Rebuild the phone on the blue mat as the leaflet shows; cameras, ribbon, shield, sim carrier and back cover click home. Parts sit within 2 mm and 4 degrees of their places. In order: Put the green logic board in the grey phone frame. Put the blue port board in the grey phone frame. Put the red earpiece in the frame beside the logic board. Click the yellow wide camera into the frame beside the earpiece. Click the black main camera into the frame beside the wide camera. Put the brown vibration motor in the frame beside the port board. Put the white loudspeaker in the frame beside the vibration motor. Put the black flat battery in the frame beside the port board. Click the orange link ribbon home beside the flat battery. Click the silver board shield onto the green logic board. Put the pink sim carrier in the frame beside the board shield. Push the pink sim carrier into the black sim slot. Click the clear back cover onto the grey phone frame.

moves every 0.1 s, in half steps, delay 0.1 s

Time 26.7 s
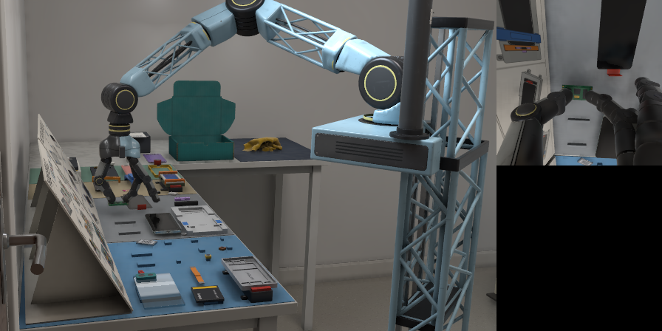C513 R413624699500600500595500530019t500477676i530599675m500520678r470599675e499492745

R514460480
R530446460
R547452439e517450487
R566468414
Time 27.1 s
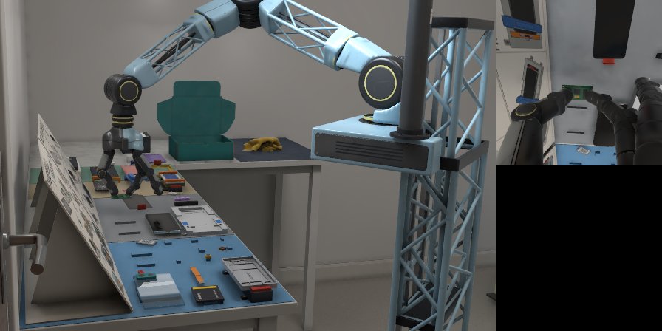C513 R419616692499600500595500530019t500477676i530599675m500520678r470599675e502483743

R582484395
R591494384
R591498384
R590500385498502499500e492466447
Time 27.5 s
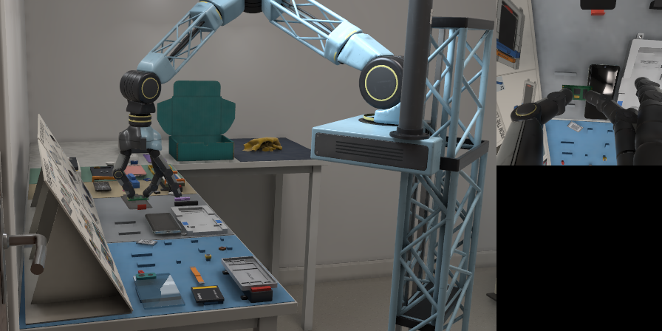C513 R436614671499600501595501530019t500477676i530599675m500520678r470599675e503473733

R591500384e491470444
R591500384
R591498384
R591500384
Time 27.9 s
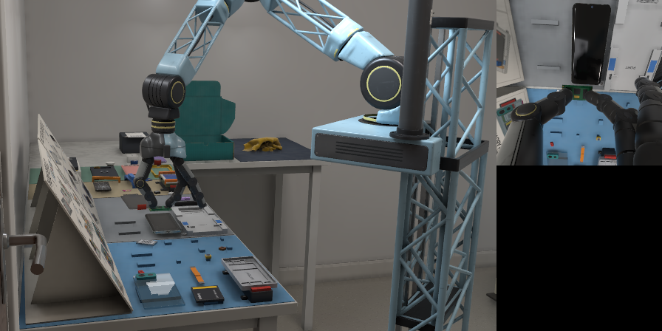C513 R456614645499600500596501529019t500477676i530599675m500520678r470599675e501466719

R592500385499500497500
R591500384e482486420
R590498385
R590500385
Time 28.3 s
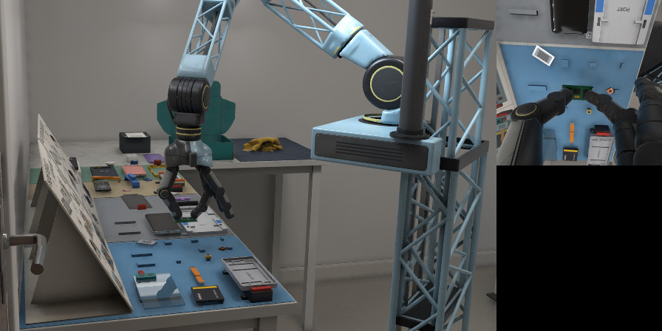C513 R472614625500600500596500529019t500477676i530599675m500520678r470599675e497462702

R591498384
R592500382498500499500
R589500387e492502403
R583506398e490510409
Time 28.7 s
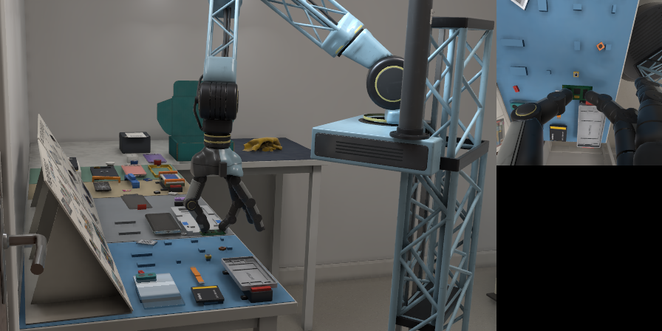C513 R490614602500600500596500529019t500477676i530599675m500520678r470599675e496460681

R570510411e491514416
R556518428
R544524444
R529530466
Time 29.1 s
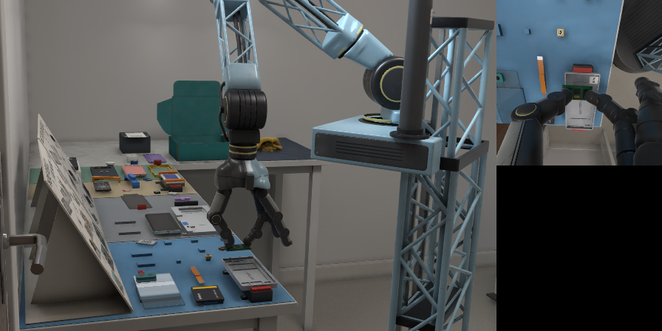C513 R502617586500600500596500529019t500477676i530599675m500520678r470599675e494463665

R515526481
R506516494
hold
hold
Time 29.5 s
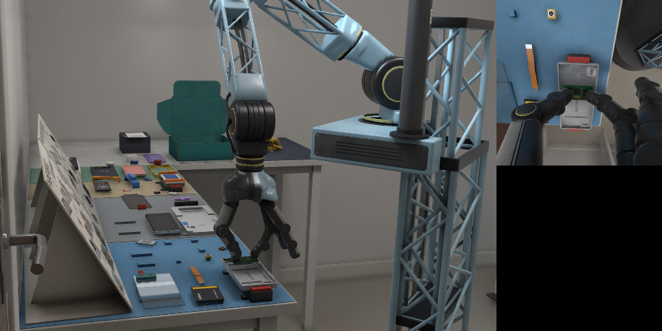C513 R504621584500600500596500529019t500477676i530599675m500520678r470599675e493466661

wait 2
R498502503
R498502508
R497504512500498500500
R497504512
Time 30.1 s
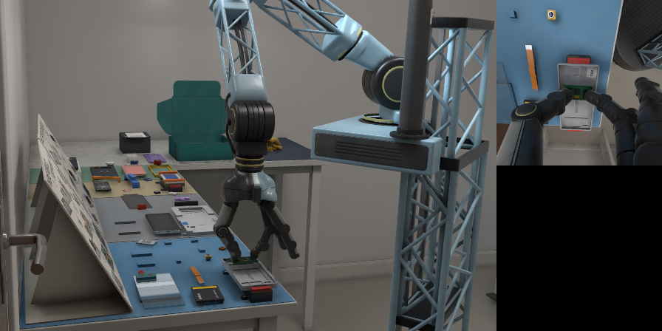C513 R504621585500600500596500529019t500477676i530599675m500520678r470599675e493466662

R498506511
R500508504
R500510500
R500512500
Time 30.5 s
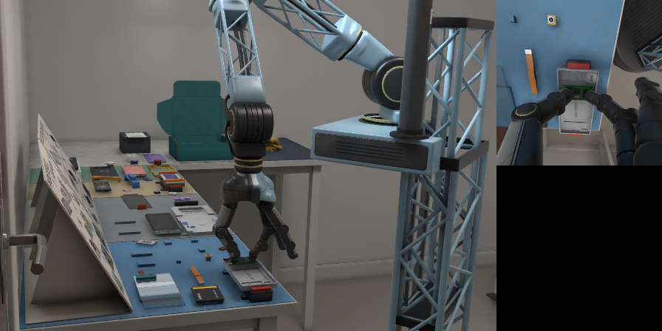C513 R503623586500600500595500530019t500477676i530599675m500520678r470599675e492466662

R500512500
R502512501
R500512500
R500512500
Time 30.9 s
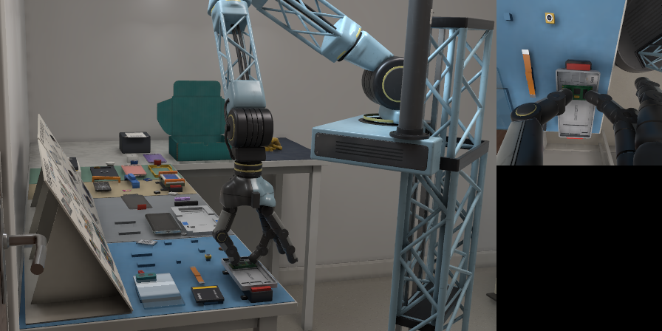C513 R503625586500600500595500530019t500477676i530599675m500520678r470599675e492468661

R500498500
hold
hold
hold
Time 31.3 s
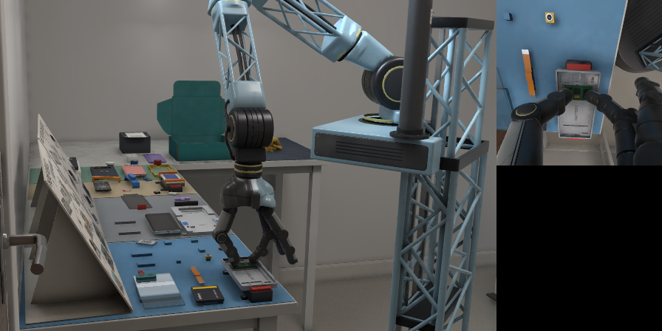C513 R503625586500600500595500530019t500477676i530599675m500520678r470599675e492468661

hold
hold
R501498503
R500496504
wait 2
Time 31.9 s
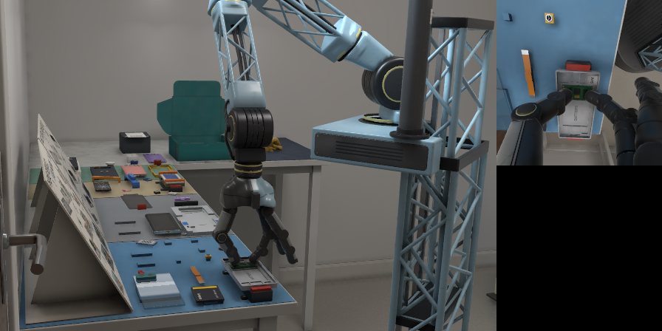C513 R503625587500600500595500530019t500477676i530599675m500520678r470599675e492467662

hold
R500498500
R500498500
R501500498500498500500
R501506498
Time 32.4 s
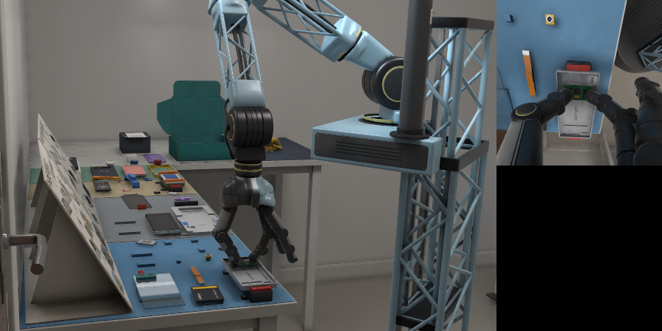C513 R503624587500600500595500530019t500477676i530599675m500520678r470599675e492467662

R500510500
R499510502
R500500500
hold
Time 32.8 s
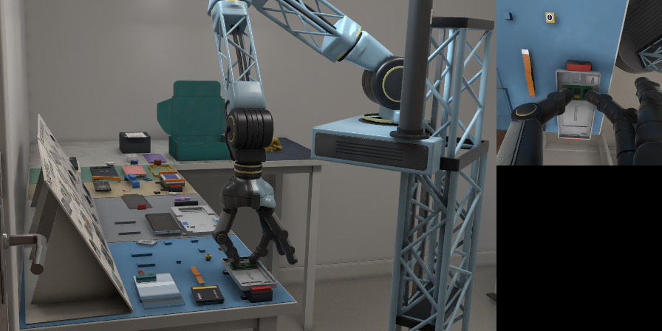C513 R503625587500600500595500531019t500477676i530599675m500520679r470599675e492468661

R500500500
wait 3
Rt500510496i500501499m500485494r500501499
Rt500506497i500508495m500490496r500508495
R502498501t500500499i500519488m500499498r500519488
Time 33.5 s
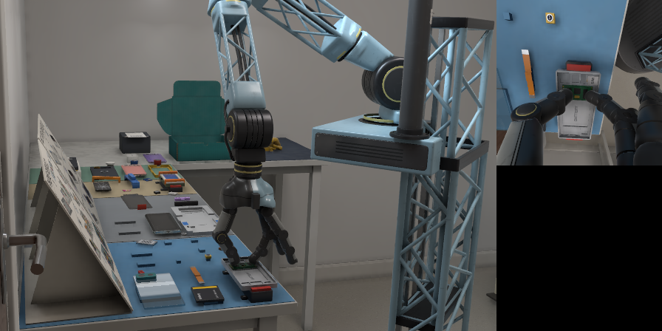C513 R503625587500600500595500531019t500477676i530599675m500520679r470599675e492468661

Rt500496500i500520486m500504500r500520486
Rt500496500i500517487m500505500r500517487
hold
Ri500509492r500509492
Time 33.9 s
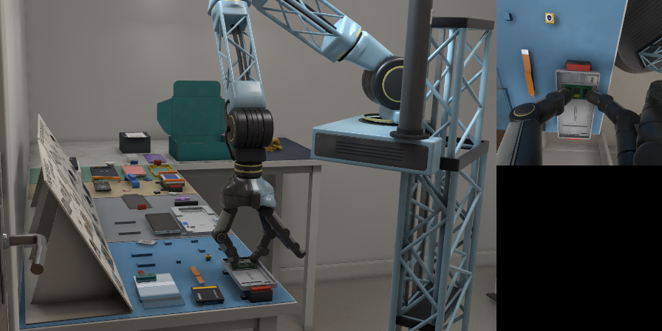C513 R503625587500600500595500531026t500474676i530619662m500523678r470619662e492467661

Ri500505496r500505496
R500498500i500504497
R500494500i500501499
R500486500
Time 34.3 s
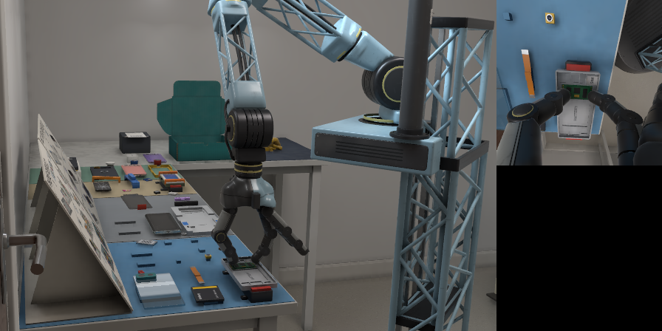C513 R503625587500600500595500531028t500473676i530625657m500525678r470624657e492467661

R500476500
R500470500
R502472501i500502498
R499476502
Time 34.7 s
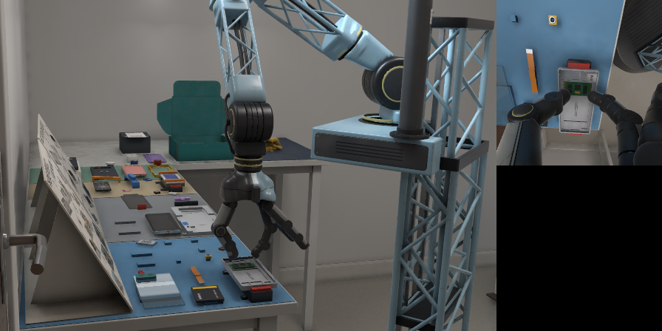C513 R503620586500600500595500531028t500473676i530623658m500525678r470625657e494464664

R499486502
hold
hold
R499498502t500501500i500502498m500499500
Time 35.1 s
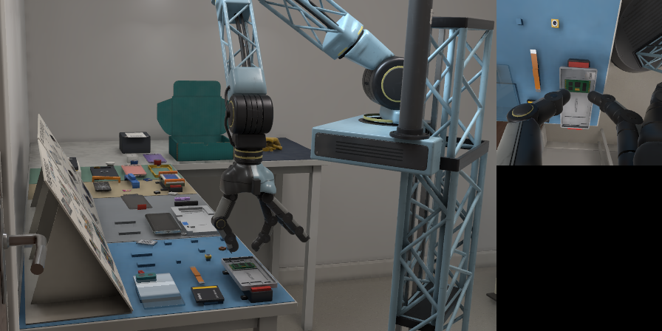C513 R503618587500600500595500531028t500473676i530623659m500525678r470625657e495463665

R494490518500504500500t500504500m500496500
R486484536500510500500t500505500m500495500
R479484557500520500500t500505500m500495500
R472488572500530500500t500505500m500495500
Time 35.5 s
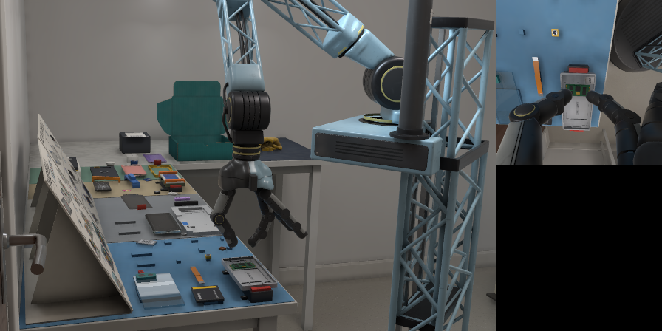C513 R501615593500600500597500524020t500477676i530622659m500520678r470625657e497459670

R469494586500542500500t500503499i500502498m500496499r500499501
R464496597500550500500t500506498i500499500m500491497r500496503
R464498602500556500500t500501500i500503497m500499500r500500499e523474564
R463498599500560500500t500503499i500503497m500496499r500499500e523476560
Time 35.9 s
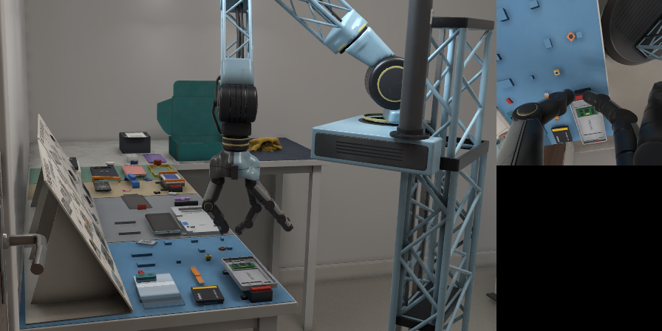C513 R494614611500600500600500492008t500482675i530619662m500514677r470622659e502453681

R465500593500562500500t500499501i500506495m500503502r500503498e525478549
R466500591501562498500i500503497e525476540
R468500588500562500500i500505496m500503501e526480536
R466500587500564500500i500504496e525480533
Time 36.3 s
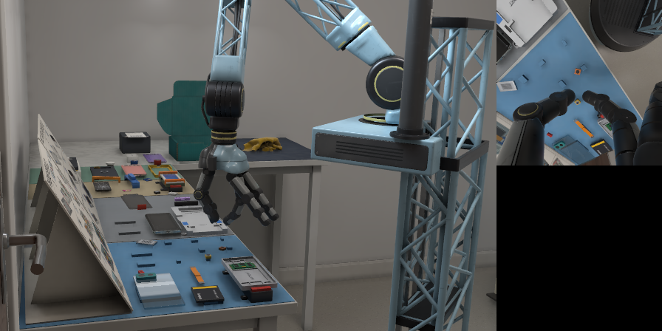C513 R486614631500600499584500445012t500481676i530621660m500516678r470625657e507448691

R468500583500566500500
R468500583500566500500
R468500583500566500500i500504496
R472500581500568500500
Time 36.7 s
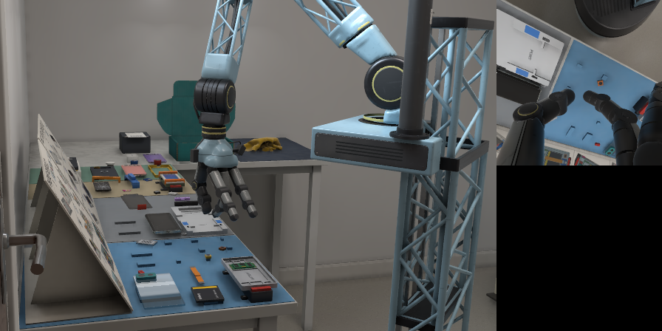C513 R480615646500600499555499417013t500481676i530622660m500517678r470624657e511445697

R470498580501568498500i500505496
R471498578503568499500
R471500578502568501500i500503497
R473500575500570500500
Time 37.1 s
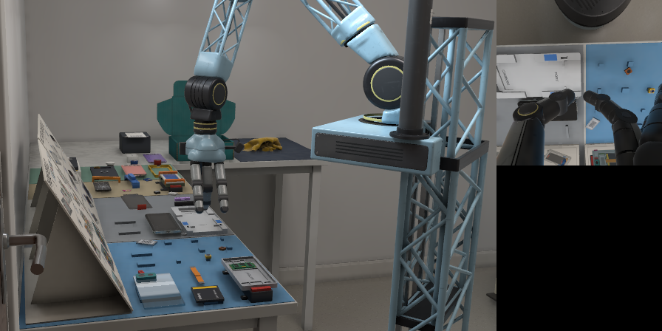C513 R475615661500600500510500401013t500481676i530625656m500517678r470624657e514444701

R473500575500570500500i500499500
R470500575500570500500
R471500573500568500500
R471498573500570500500i500501500
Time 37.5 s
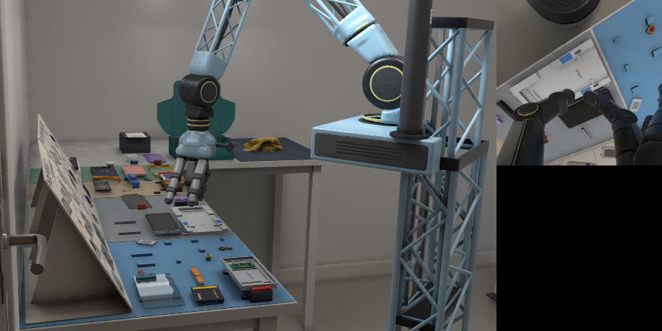C513 R468615678500600499456500410013t500481676i530624657m500517678r470624657e516443705

R473500575502570501500i500500501
R474500573502570501500i500500501
R472500572500570500500
R473498575500570500500e501506522
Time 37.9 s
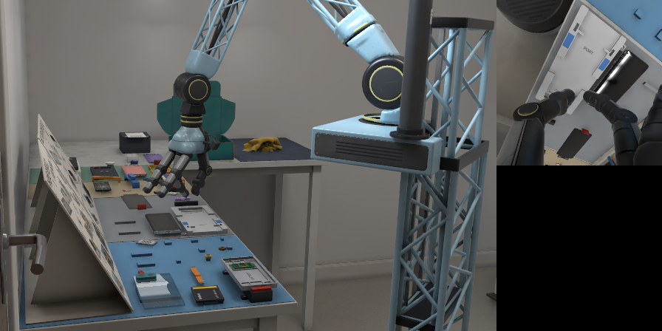C513 R463615691500600500422500437013t500481676i530624658m500517678r470624657e516444708

R473498575500570500500i500501499
R473500570500570500500
R475500571500570500500
R474500573502570501500
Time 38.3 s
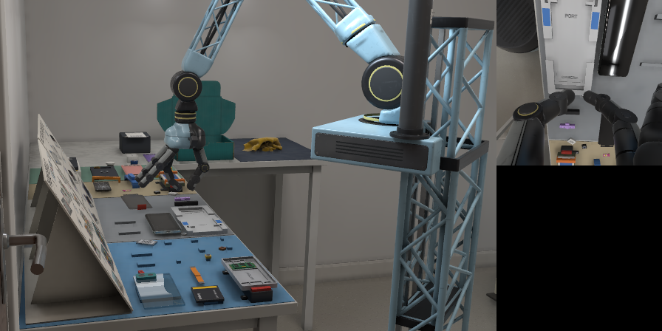C513 R458615705501600499402500482013t500481676i530623658m500517678r470624657e516445712

R473500575502568501500
R471500573500568500500
R471500573500570500500
R473500575500570500500
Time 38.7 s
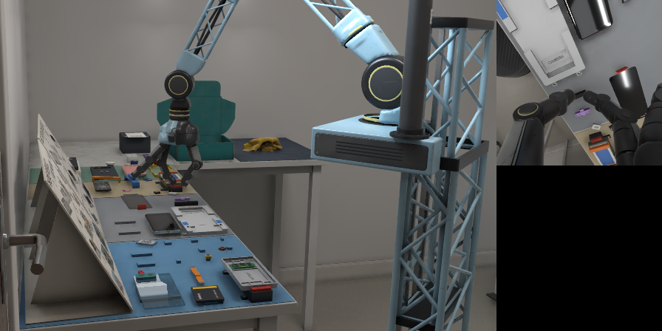C513 R451615722501600499407501536013t500481676i530623658m500517678r470624657e514448714

R472500572502570501500
R473500575502568501500
R472498576502568501500
R472498576500568500500
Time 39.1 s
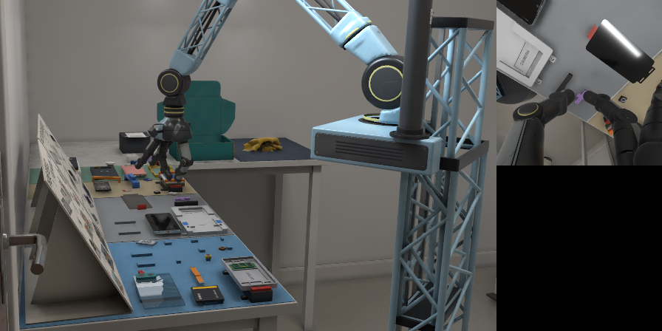C513 R446615737501600500434501575013t500481676i530623658m500517678r470624657e511451715

R470500575500568500500
R471500578501568503500
R470500580502568501500
R471500582502566501500
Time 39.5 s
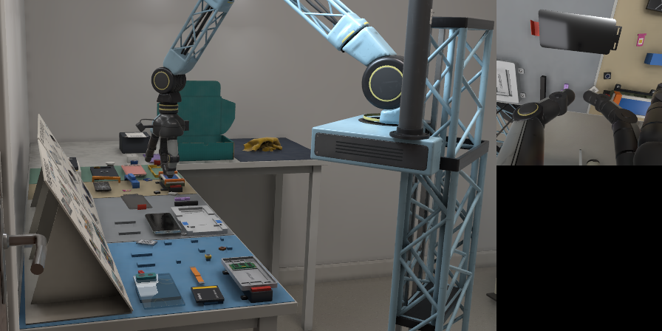C513 R441615750500600499471501596013t500481676i530623658m500517678r470624657e507456717

R469500581502566501500
R470500584502566501500
R469498586500564500500e478540522
R466500587499562502500
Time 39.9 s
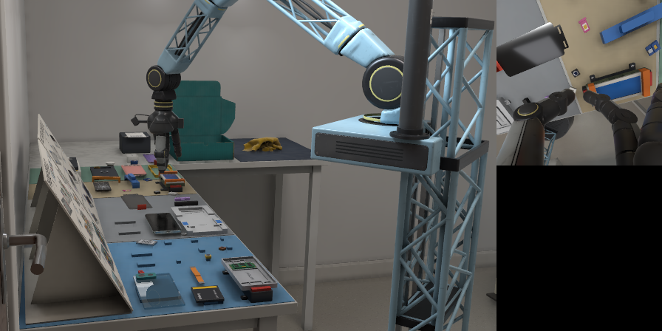C513 R433615769501600499522500598013t500481676i530623658m500517678r470624657e502464720

R467500589501562503500
R466502594502562501500
R464502595502560501500
R463508596502556501500
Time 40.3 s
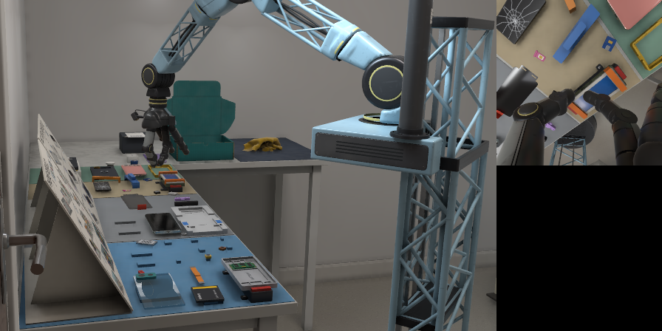C513 R427615785501600499557500582013t500481676i530623658m500517678r470624657e497476725

R467516589502548501500
R472528576502540501500
R478538559501532503500
R485540542501526503500
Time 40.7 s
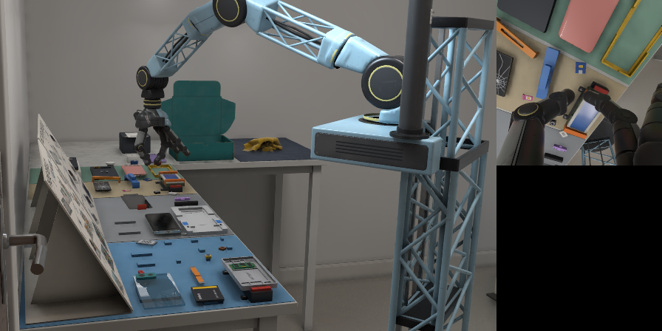C513 R421620801501600500579500562013t500481676i530623658m500517678r470624657e492491732

R490536524
R495532513502506501500
hold
R501508503
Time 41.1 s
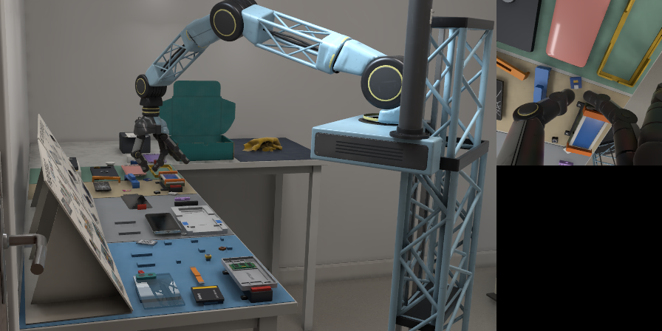C513 R420626805500600500583500556013t500481676i530623658m500517678r470624657e491498735

hold
hold
hold
R498500499500496500500
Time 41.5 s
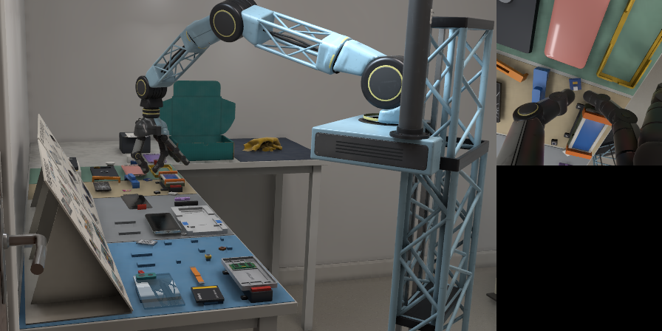C513 R420626805500600500583500556013t500481676i530623658m500517678r470624657e491498735

R496504500500490500500
R494508503500484500500
R494510503500482500500
R496510502500488500500
